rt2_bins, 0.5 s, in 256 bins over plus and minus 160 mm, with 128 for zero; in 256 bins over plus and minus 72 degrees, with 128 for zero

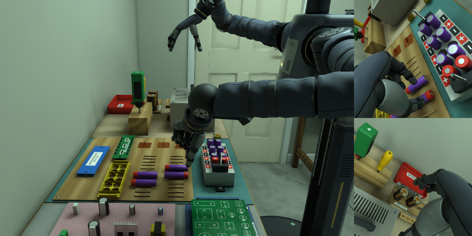R 484 -155 287, 0 0 -100, 100 0 0, 96, tips 15 -12 123, 21 106 124, 4 106 125, -13 107 122, -28 104 102. L 454 346 61, 20 1 -98, -10 100 -1, 13, tips 15 -27 125, 16 -67 126, 6 -43 74, -9 -40 65, -21 -39 59. Base. Camera 443 1026 430, 6 -93 -35, -100 -6 1

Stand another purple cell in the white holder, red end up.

0 128 128 128 128 128 128 0 128 128 128 128 128 128 128 128 128 128 128 128 128 128 128 132 131 117 129 122 125 221 128 128 128 128 128 128 128 128 128 128 128 128 128 128 128 128 128 128
